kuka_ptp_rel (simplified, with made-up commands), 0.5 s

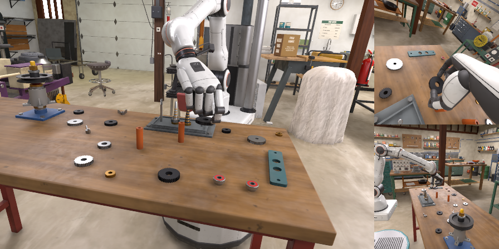R joints -4 10 104 26 59 -85, 598 171 85, -7 8 -99, 61 79 2, 30, tips 23 32 159, 23 102 160, 9 63 90, -14 60 80, -31 59 72. Torso joints 357. Base. Camera 1264 430 334, -84 -41 -35, -46 89 5

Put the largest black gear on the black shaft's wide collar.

PTP_REL {A1 10.47, A2 -11.67, A3 8.78, A4 -4.12, A5 11.82, A6 -11.51}
GRIP(14.6)
